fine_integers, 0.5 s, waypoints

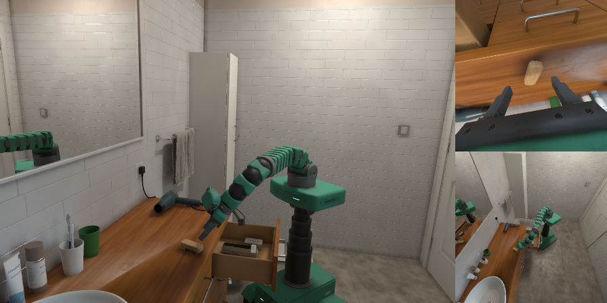R 821 233 265, 45 -38 -81, 65 76 0, 80. Camera 1345 1153 799, -55 -81 -20, -83 55 3
82054,23271,26503,8798,23816,-2789,8000

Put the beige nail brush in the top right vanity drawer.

85253,20654,20711,8793,23796,-2837,8000
